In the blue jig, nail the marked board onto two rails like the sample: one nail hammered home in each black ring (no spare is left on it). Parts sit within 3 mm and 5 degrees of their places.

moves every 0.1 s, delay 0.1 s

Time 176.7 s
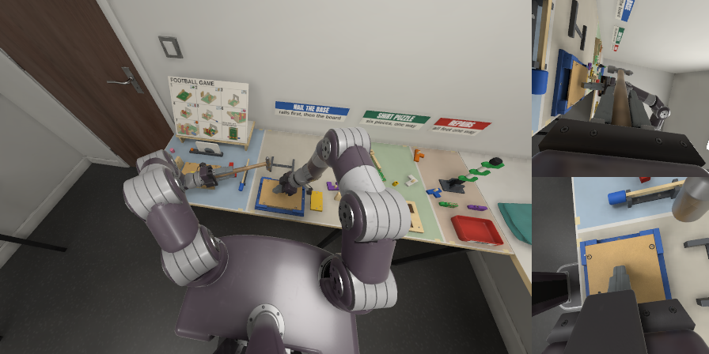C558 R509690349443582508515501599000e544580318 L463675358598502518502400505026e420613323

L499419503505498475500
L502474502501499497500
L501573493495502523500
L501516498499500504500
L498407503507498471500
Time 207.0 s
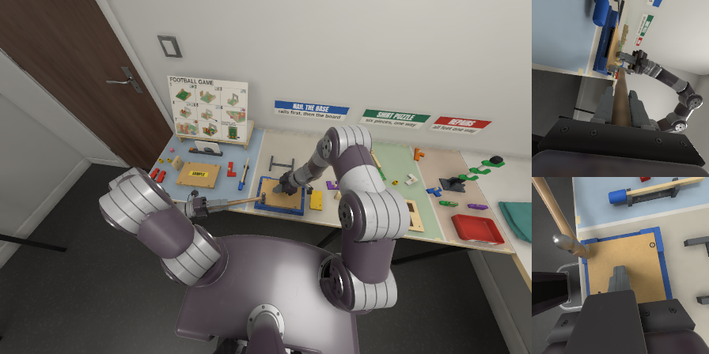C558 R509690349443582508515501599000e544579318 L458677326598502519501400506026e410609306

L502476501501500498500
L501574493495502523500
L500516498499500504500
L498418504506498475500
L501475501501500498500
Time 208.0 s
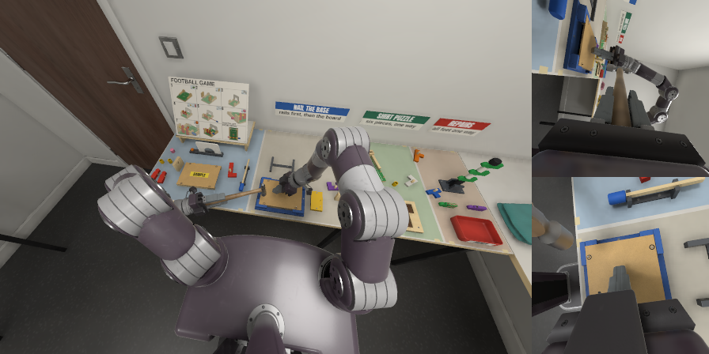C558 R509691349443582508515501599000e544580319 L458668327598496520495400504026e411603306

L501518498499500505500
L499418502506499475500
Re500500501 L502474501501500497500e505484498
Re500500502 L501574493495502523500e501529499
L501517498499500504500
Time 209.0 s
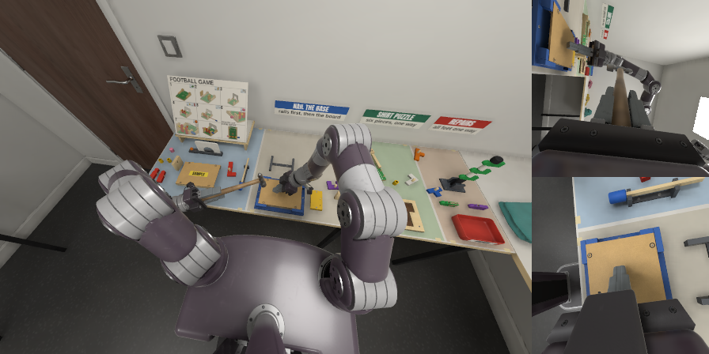C558 R509689349443582508515501599000e544578319 L457652327596481520480402501026e411597305

hold
hold
hold
hold
L501499498502500499500
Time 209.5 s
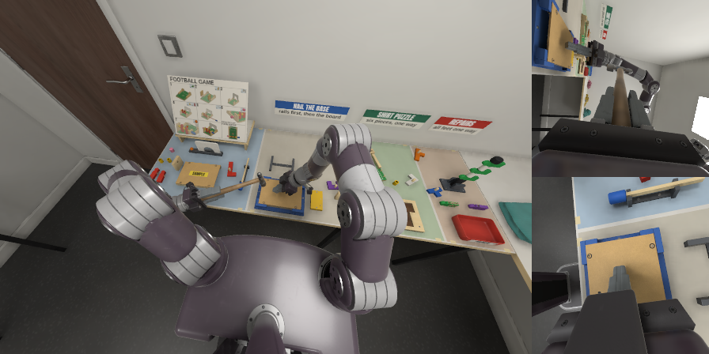C558 R509689349443582508515501599000e544578319 L457652327596480520480402501026e412596305

L503513498501500503500
L506575496496501522500
L502617495492501535500
L502525498499500507500
L501421501506499476500
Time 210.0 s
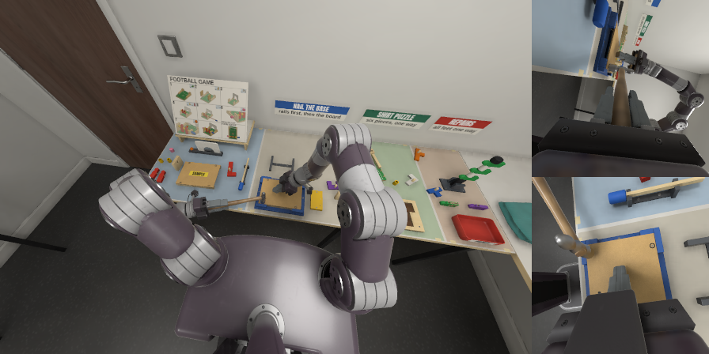C558 R509689349443582508515501599000e545578319 L459677326598502519501400505026e411608306

L502477500501500498500
L500574494495501523500
L500519499499500505500
L498418503506499475500
L501474501501500497500
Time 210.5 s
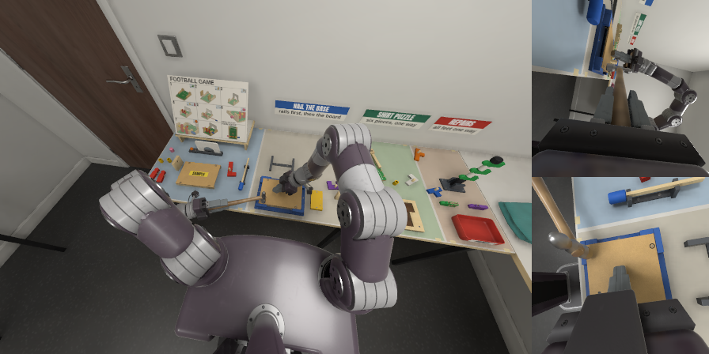C558 R509689349444582508515501599000e545578318 L459666326598494520493400503026e412601305

L500571494495501522500
L501519498499500505500e503510497
Re500501498 L499418503506499475500
L502476501501500498500
L501574494495501523500
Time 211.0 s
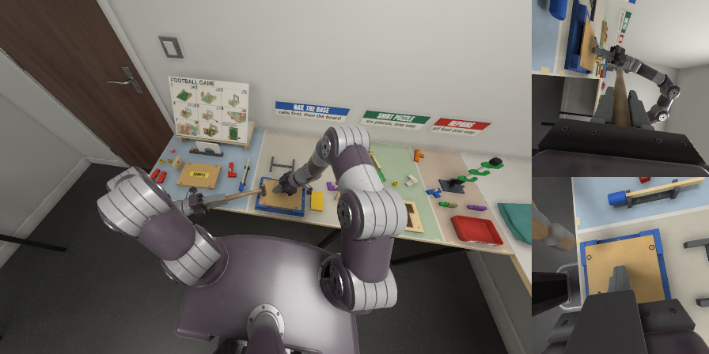C558 R509690349443582508515501599000e544579319 L458668327598496519496400503026e411603305

L501517498499500504500
L499419502505499475500
L501476501501500498500
L500574495495501523500
L501516499499500504500
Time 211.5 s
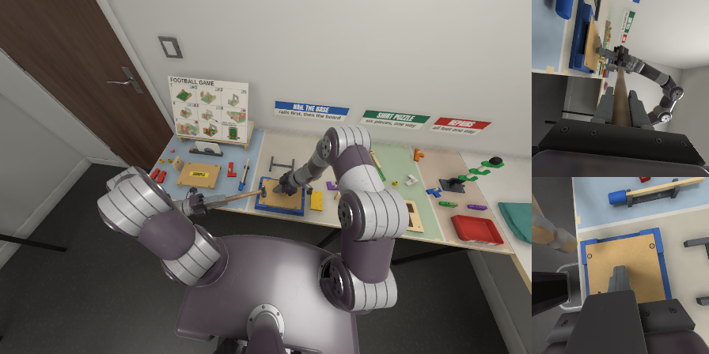C558 R509690349443582508515501599000e544579319 L458680326598509518508400506027e410608306

L499418502506499475500
L501475500501500498500
L500573494495501523500
L501519498499500505500
L500419502506499475500
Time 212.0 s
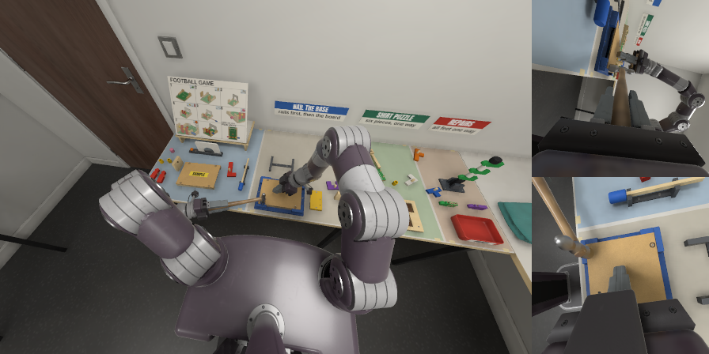C558 R509690349443582508515501599000e544579318 L458678326598503519502400505026e410609306

L502474501501500497500
L500572494495501522500
Re500500499 L501517498499500504500e502509498
L500418503506499475500
L502476501501500498500
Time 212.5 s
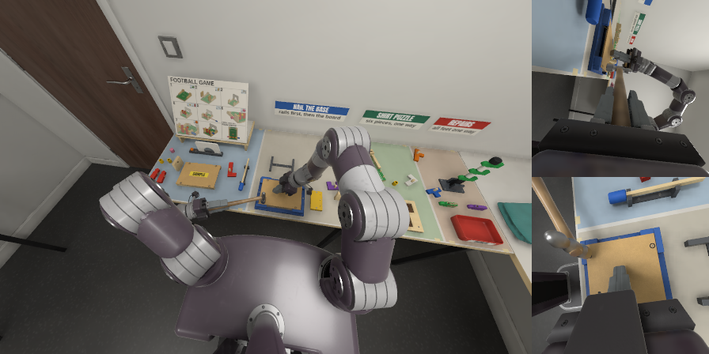C558 R509691349443582508515501599000e545580318 L458664327598491519491400502026e412603305

L500573494495501523500
L501517498498500504500
L498406504506498471500
L497400502506499474500
L499451497504500485500
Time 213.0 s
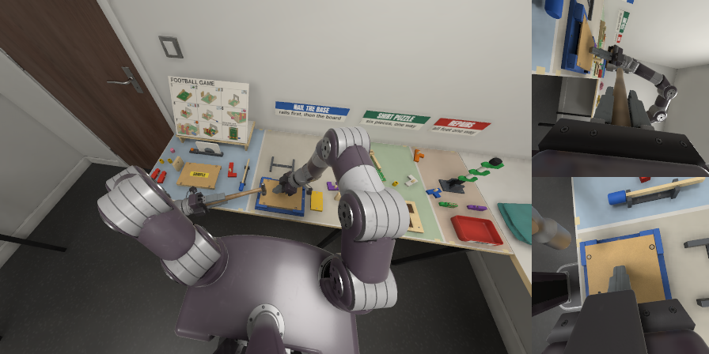C558 R509691349443582508515501599000e544580318 L457656327597483520483402500026e412599305

hold
L499496500
hold
hold
hold
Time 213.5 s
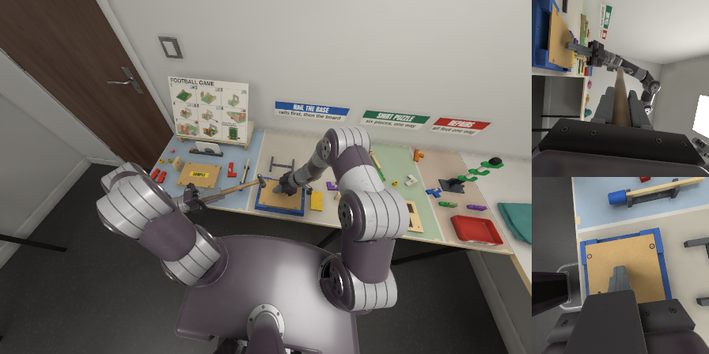C558 R509691349443582508515501599000e544580318 L457654327596480520479402500026e412599305

hold
L500500498501500499500
L500514497500500503500
L503577496495501523500
L501618495492501536500
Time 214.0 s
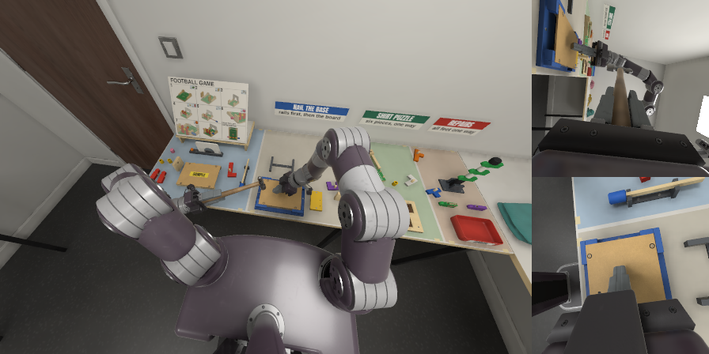C558 R509691349443582508515501599000e544580318 L457667326598494519493400502026e410604305

L502527498499500508500
L500420501506499476490
Re500500501 L502479499501500497490e504488497
L500576495494501525490
L500520499498500506500
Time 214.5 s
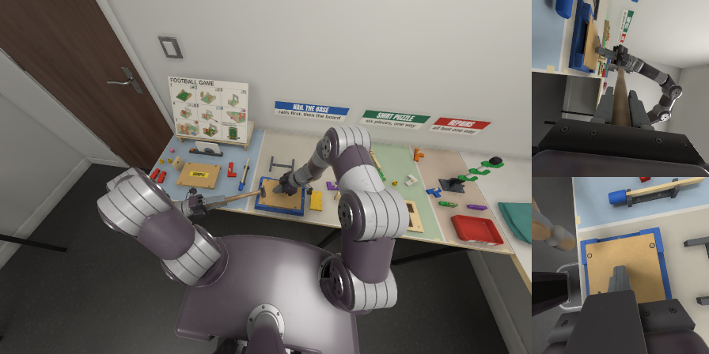C558 R509689349443582508515501599000e544579319 L457680325598508518507400506027e410608305

L499419503506499476500
L501476501502500498500
L500574495495501523500
L501519498499500505500
L499420502506499476500
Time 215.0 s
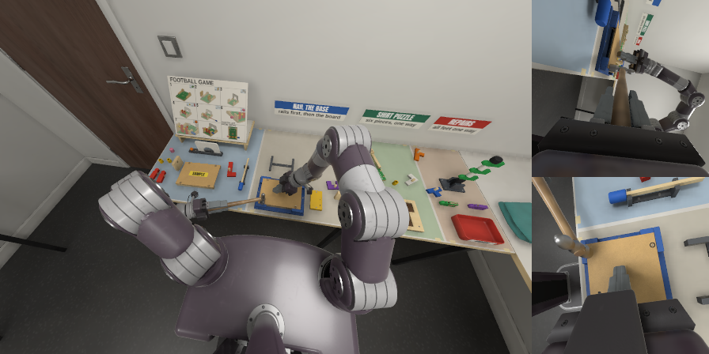C558 R509689349443582508515501599000e544579318 L458678325598503519502400504026e410609305

L500476500501500498500
L500572495495501522500
L501518498499500504500
Re500501500 L499420502506499476500e505472497
L502477501501500499500
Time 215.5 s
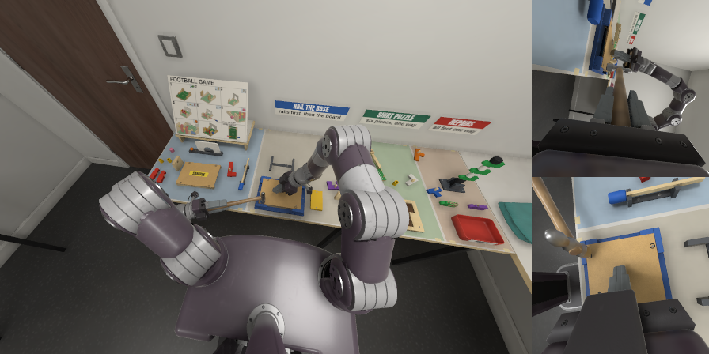C558 R509690349443582508515501599000e545579318 L458667326598494520493400502026e412603304

L501573495495501523500
L501517498499500504500
L499418502506499475500
L501475501501500498500
L500574494495501523500
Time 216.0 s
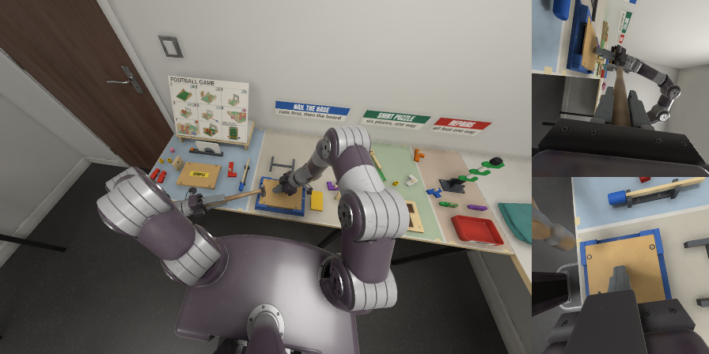C558 R509690349443582508515501599000e544579318 L458668326598496519495400502026e411604305

L500519498498500505500
L498407502506499472490
L498400502507499473490
L499455497503500488490
hold
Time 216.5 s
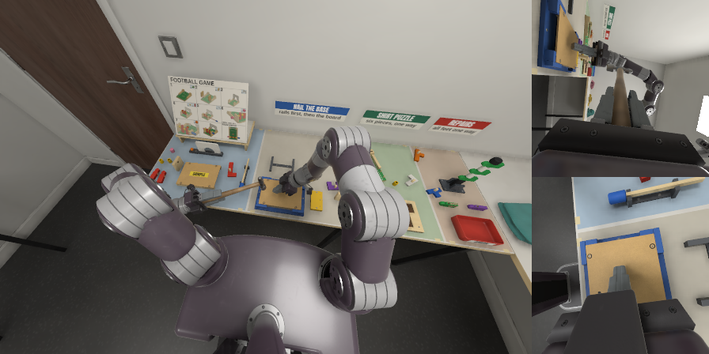C558 R509690349443582508515501599000e544579318 L456655326596481519481402499026e411599305

hold
hold
L501497499
hold
hold
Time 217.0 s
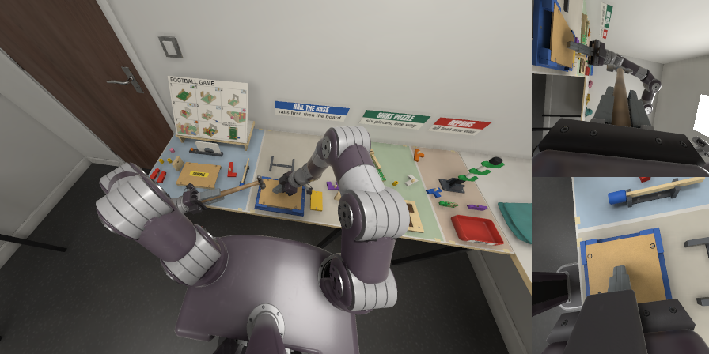C558 R509690349443582508515501599000e544579318 L456654326596480519480402500026e411599305

hold
R518499497501500500500
R536499494 L505499498
R545500492 L524503495501500499500e512505503
R546500492 L543510491502500500500
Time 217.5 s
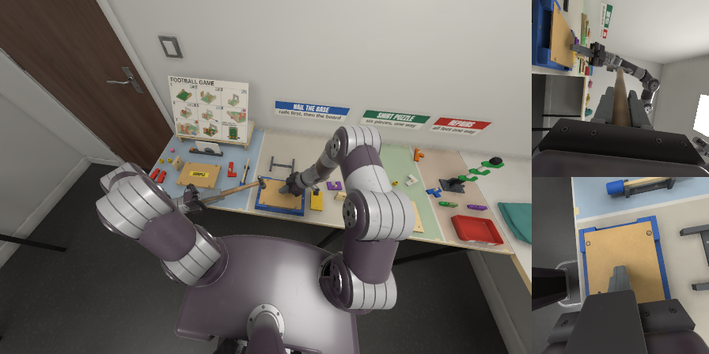C558 R523690347443582509515500599000e553579318 L463656325596480519480402499026e413599305

R545500492500500500500 L553513489502500500500
R544500492 L553512489502500499500
R544500492 L552512489502500499500
R542500493 L552514488502500500500
R527500495501500500500 L540510490
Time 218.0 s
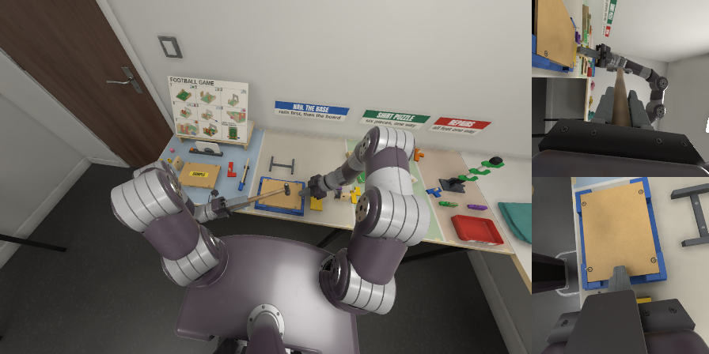C558 R543690344443582509515500599000e569579315 L487662320596481520481402496026e428605312

R510500497 L524506493
R501500498500500499500 L510502496e509506507
L503500498e502504507
L500499499501500499500e500502504
Le500502502
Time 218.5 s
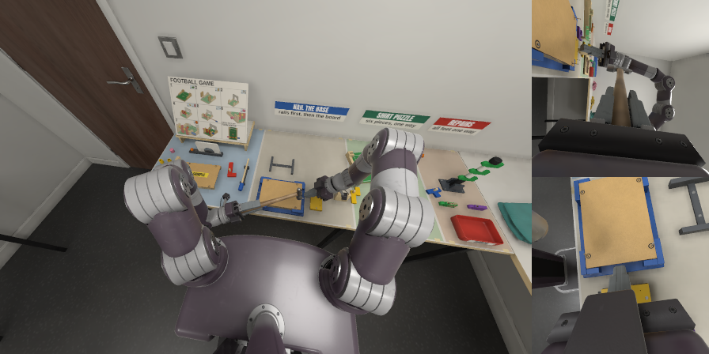C558 R546691343443582509515499599000e571579315 L494665319596482519482402496026e433608315

R500499499
L500498499
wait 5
R499499500 L499498500
hold
hold
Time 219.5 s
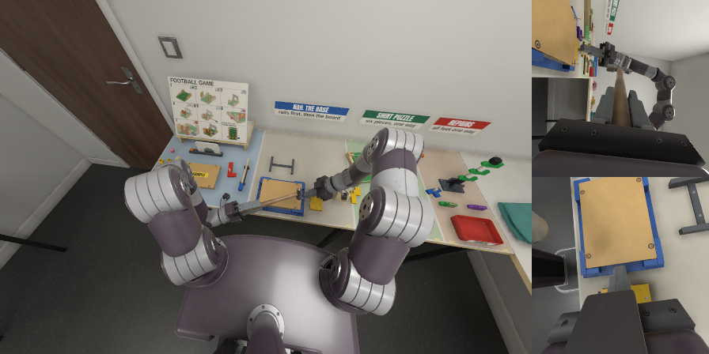C558 R546690343443582509515499599000e571579315 L493665319596482519482402496026e433607316

L500499498
hold
L499500498501500499500
L498501497502501499500
L499501497502501499500
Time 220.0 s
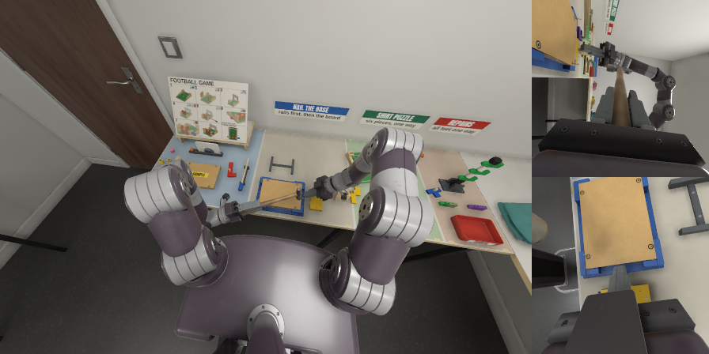C558 R546690343443582509515499599000e571579315 L493665318597482518482402495026e432608315

L500506499501500502500
L503528501498499513500
L503544501496499521500
L501509499499500504500
L498468497503501484500
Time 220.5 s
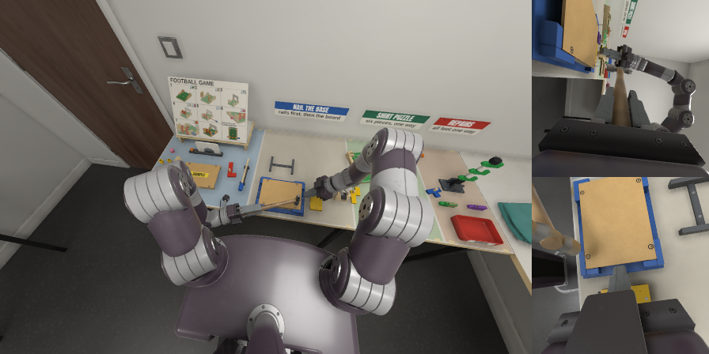C558 R546690343443582509515499599000e571579315 L494678319598502519503400498026e432608315

L500489499501500494500
L500529501497499513500
L500507499500500503500
L499468497504501484500
L500490499501500495500
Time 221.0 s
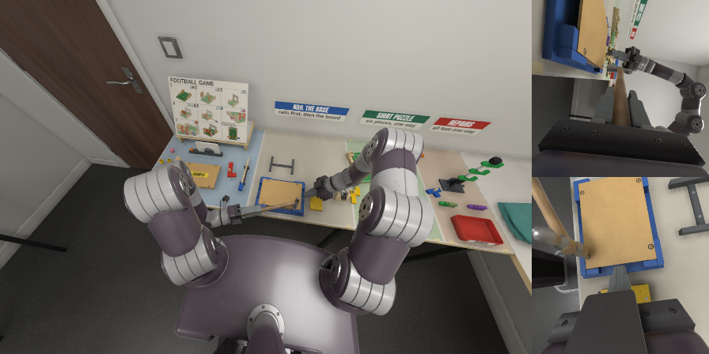C558 R546691343443582509515499599000e571579315 L494673318598495519495400496026e432608315

L500530501497499514500
L500507499500500503500
L499466497504501483500
L500490499501500495500
L500530500497499514500
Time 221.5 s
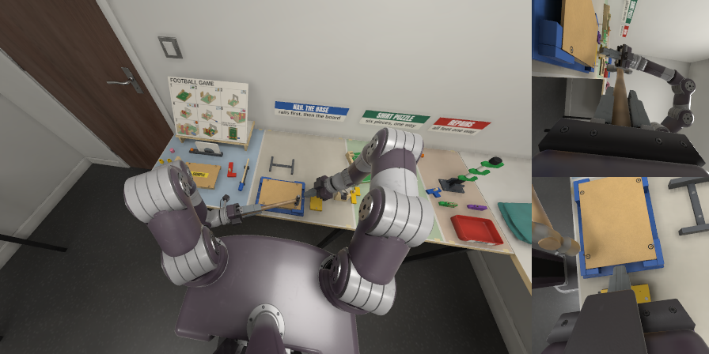C558 R546691343443582509515499599000e571579315 L493670318598489518490401495026e432608315

L501507499500500503500
L499468497504501484500
L500490499501500495500
L500528500497499513500
L500507499499500503500
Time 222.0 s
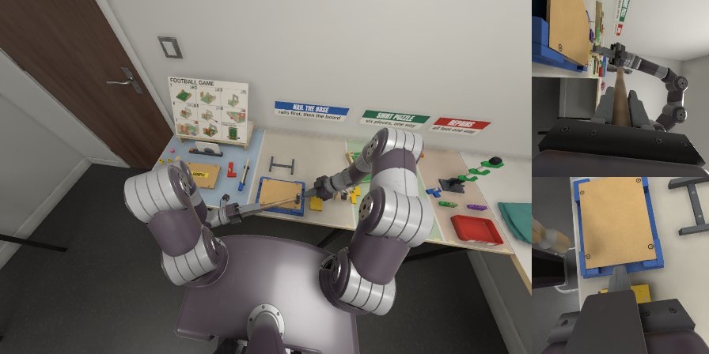C558 R546690343443582509515499599000e571579315 L494675319598497519498400497026e432608315

L499467498504501484500
L500491499501500496500
L500530500497499514500
L500508501499499503500
L499468498504501484500
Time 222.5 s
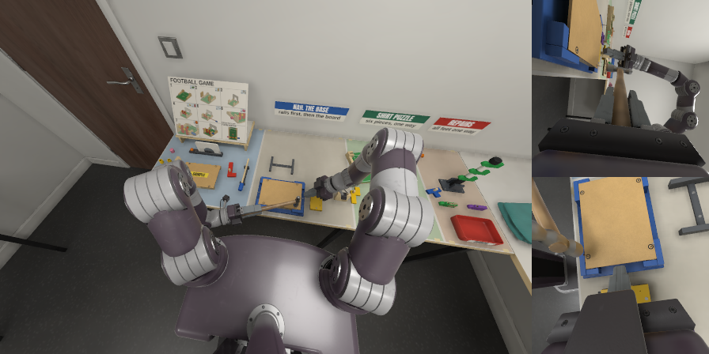C558 R546690343443582509515499599000e571579315 L494678319598503519503400498026e432609316

L500490499501500496500
L500528500497499513500
L501507499500500503500
L499468497504501484500
L500491499501500496500
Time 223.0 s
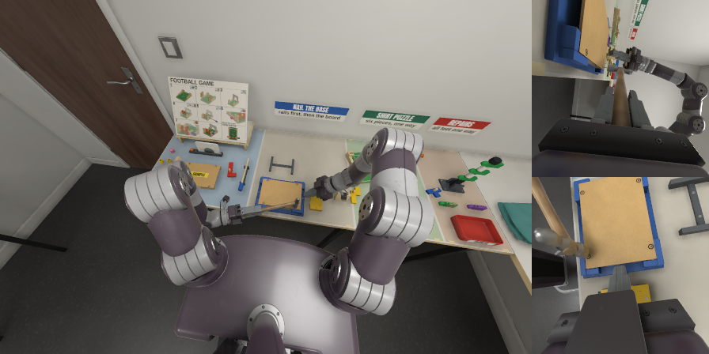C558 R546690343443582509515499599000e571579315 L494675319598497519498400496026e432608316

L499528501497499513500
L500505499499500502500
L499462497504501481500
L498461497504501482500
L498482498502500491500
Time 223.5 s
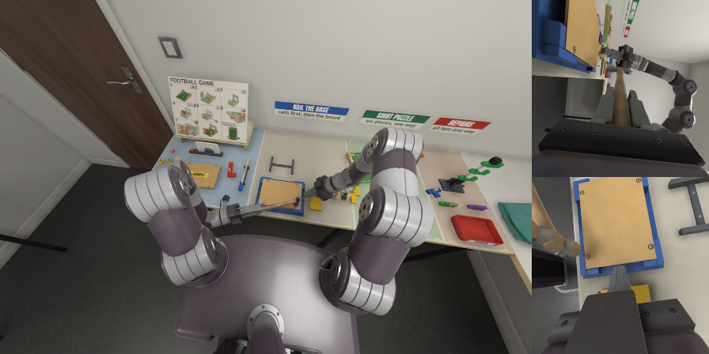C558 R546691343443582509515499599000e571579315 L493669318598488518488401495026e432609316

hold
hold
hold
L498487500502500495500
L497478499503501492500
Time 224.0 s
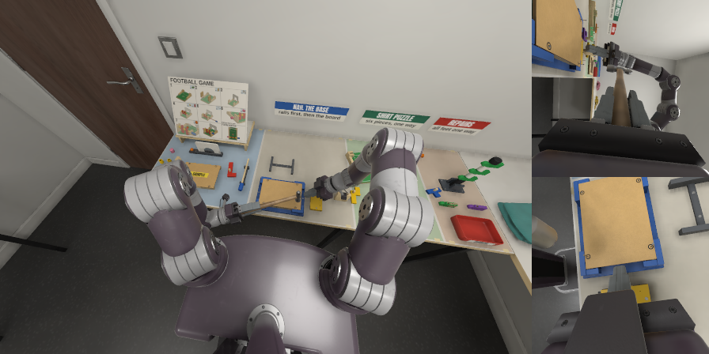C558 R546691343443582509515499599000e571579315 L493666318597483519483402494026e432608316

L498484498
L500501500500500501500
L504536502496499517500
L503560502494499528500
L501514499499500506500
